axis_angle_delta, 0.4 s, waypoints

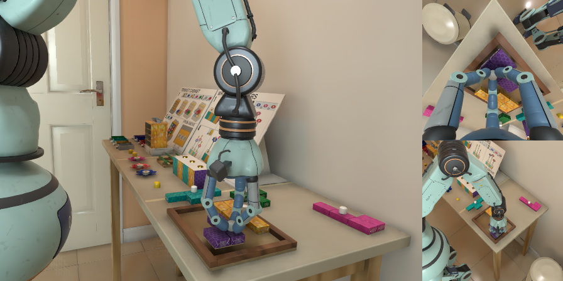R 327 -189 54, 0 0 -100, -27 96 0, 9, tips 0 -12 145, 11 6 145, -11 6 145. Base. Camera 82 -620 285, 41 89 -18, 91 -41 4

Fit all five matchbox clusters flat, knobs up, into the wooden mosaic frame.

position: -0.2 -0.2 -1.6; rotation: 0.71 -0.69 0.10 0.1; gripper: 1.1; thumb: 0.0 2.0 -1.2; index: -2.6 -1.4 -1.9; middle: 2.6 -1.5 -2.0
base: 0.0 0.0 0.0
